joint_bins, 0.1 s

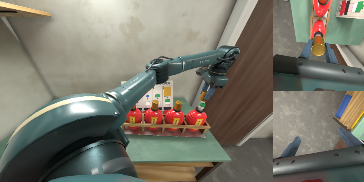R joints -22 125 33 115 -58 82 -140, 377 -299 343, 0 0 -100, 0 100 0, 110. L joints 98 20 -85 47 -90 102 165, 614 201 309, -1 1 -100, 68 73 0, 35. Torso joints 442. Base. Head 56 32. Camera 80 73 591, 47 70 -54, 83 -56 0

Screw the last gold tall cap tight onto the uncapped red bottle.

128 128 128 128 128 128 128 255 127 127 128 126 128 127 128 70 128 128 128 128 128 128
